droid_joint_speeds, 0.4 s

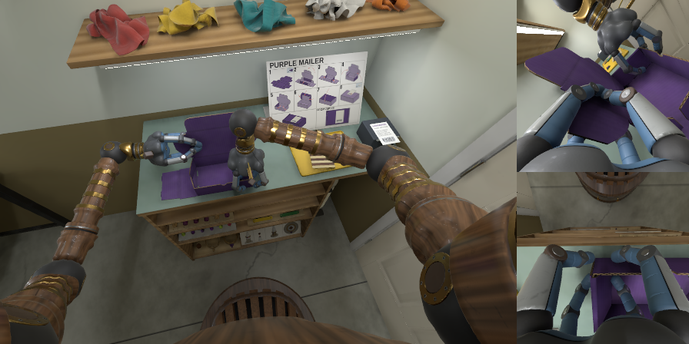R joints 33 54 -91 106 60 -100 23, 552 -27 885, -9 0 -100, 66 75 -6, 52, tips 0 -34 176, 35 -1 176, 0 37 176, -35 -2 176. L joints 64 35 -74 81 118 -79 -1, 664 146 983, 5 -100 -8, -100 -4 -6, 0, tips 0 6 177, 12 4 180, 8 -11 178, -4 -10 173. Torso joints 413. Base. Head -7 57. Camera 105 -7 1644, 53 -7 -84, -13 -99 0

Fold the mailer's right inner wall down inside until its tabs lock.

[0.03, -0.01, -0.01, 0.02, 0.01, -0.02, -0.01, 0.84, 0.000, 0.017, -0.003, -0.017, 0.000, -0.006, -0.001, -0.018, -0.005, 0.020, -0.001, -0.007, 0.00, 0.00, 0.00, 0.00, 0.00, 0.00, 0.00, 1.00, 0.000, 0.000, 0.000, 0.000, 0.000, 0.000, 0.000, 0.000, 0.000, 0.000, 0.000, 0.000, 0.000, 0.000, 0.000, 0.000, 0.00, 0.00]
